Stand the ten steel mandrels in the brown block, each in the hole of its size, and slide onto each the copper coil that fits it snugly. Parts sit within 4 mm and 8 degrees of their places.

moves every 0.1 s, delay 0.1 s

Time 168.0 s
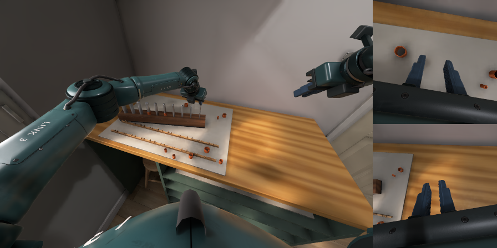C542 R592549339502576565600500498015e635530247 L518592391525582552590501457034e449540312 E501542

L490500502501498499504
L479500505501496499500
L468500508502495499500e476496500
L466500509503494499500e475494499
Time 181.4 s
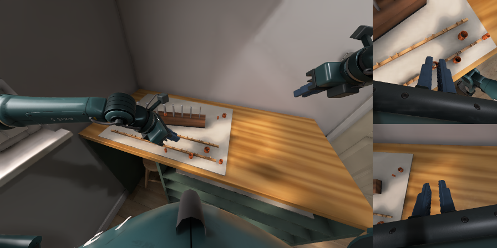C542 R592549339502576565600500498015e635530247 L494586328551579533554500416010e393535292 E501542

L506472553500453499500
L505477548500459500500
L504484542500466500500
L502495533500478500500
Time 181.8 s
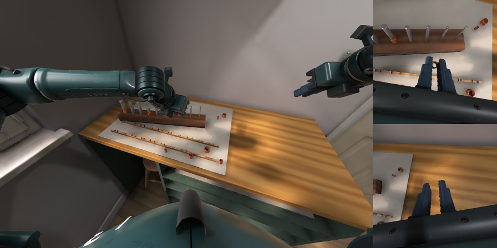C542 R592549339502576565600500498015e635530247 L497573352518579559596500471010e415527305 E501542

L502502523500489500500
L500504512
L500502504
hold
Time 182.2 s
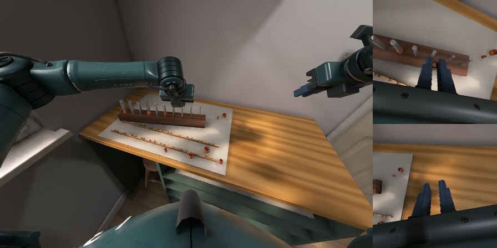C542 R592549339502576565600500498015e635530247 L498573360509579561599500486010e420527307 E501542

hold
L501501506500500500500e504498501
L501501512e504498501
L501501515
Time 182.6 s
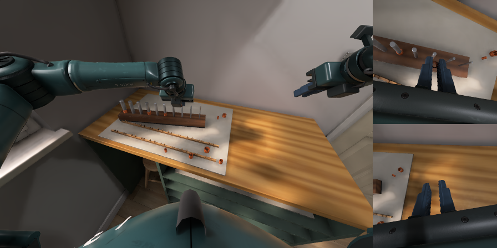C542 R592549339501576565600500498015e635530247 L498574362509579561599500486010e420527307 E501542

L501501514
L501502511
L501502507
L501503503
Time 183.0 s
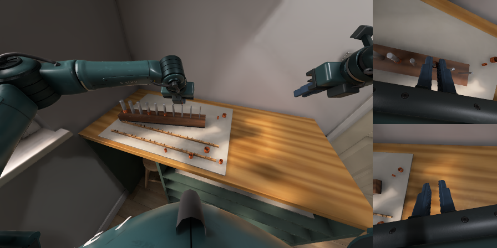C542 R592549339502576565600500498015e635530247 L498574367509579561599500486010e422528308 E501542

L500504501
L500506500
L500507500
L500508500
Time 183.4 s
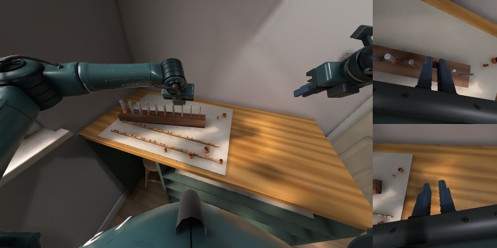C542 R592549339501576565600500498015e635530247 L498577367509579561599500486010e422529308 E501542

L500509499
L500507500
hold
hold
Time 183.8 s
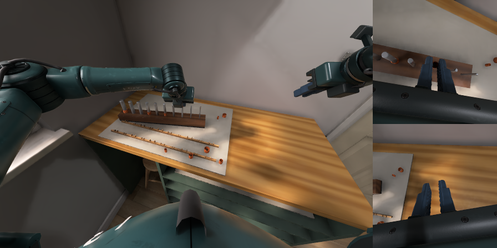C542 R592549339501576565600500498015e635530247 L499579367509579561599500486010e422530308 E501542

hold
L500507500
L500513500
L500520500
L500524500
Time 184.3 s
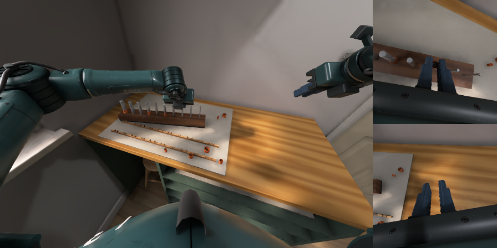C542 R592549339501576565600500498015e635530247 L499581367509579561599500486010e422531309 E501542

L500527500
L500527500
L500524500
L500518500
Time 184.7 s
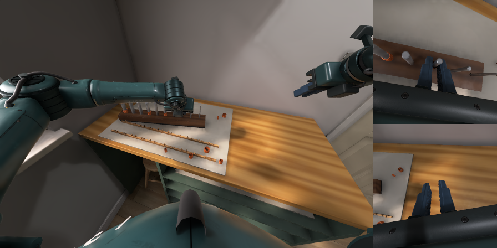C542 R592549339502576565600500498015e635530247 L499592367509579561599500486010e423537309 E501542

L499512500
L499507500
L499505500
L499503500
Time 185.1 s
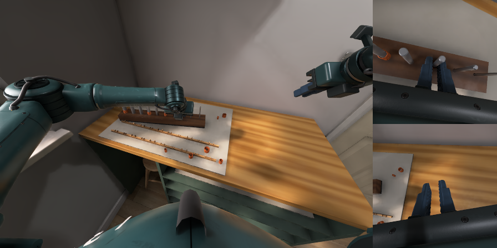C542 R592549339501576565600500498015e635530247 L499593367509578562599499486010e423538309 E501542

hold
hold
L500503500500500501521
Le501496500
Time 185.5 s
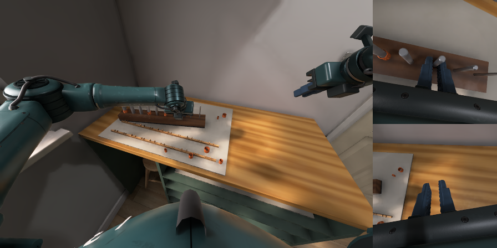C542 R592549339501576565600500498015e635530247 L499593367509579561599500485010e423538309 E501542

hold
hold
L499498499
L499491494
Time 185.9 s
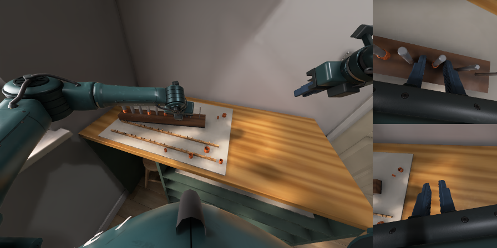C542 R592549339501576565600500498015e635530247 L499593367509579561599500485031e423537309 E501542

L499483486
L499475472499500500500
L500472460498502500500
L503478450496504500500
